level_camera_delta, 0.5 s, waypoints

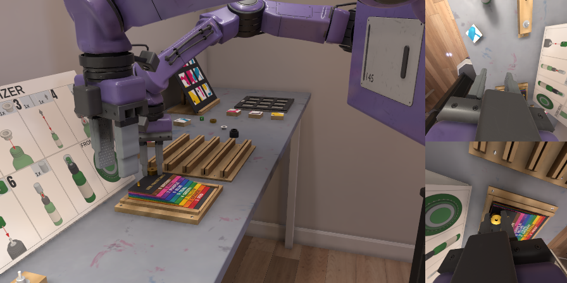R -141 357 870, 0 100 -1, 99 0 15, 22. L -138 211 539, 0 100 0, -77 0 64, 42. Base. Camera 1273, 0 32 95, 100 1 0

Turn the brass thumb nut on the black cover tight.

R500500500500495500489 L500500500 B500500500
